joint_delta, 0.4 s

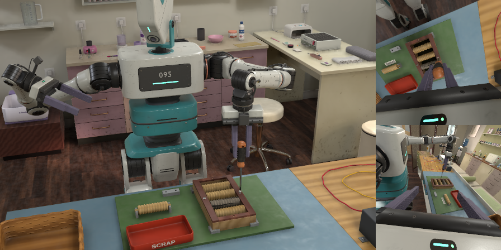R joints -39 57 79 121 -37 93 -50, 265 -317 353, 32 86 -40, 94 -32 7, 128. L joints 92 36 -77 89 91 -105 43, 502 190 215, 0 0 -100, 18 98 0, 30. Torso joints 377. Base. Camera 1748 -248 927, -89 18 -42, 21 98 -3

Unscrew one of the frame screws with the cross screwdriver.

R500499499500499500499500 L497500505501499498001470 B500500500
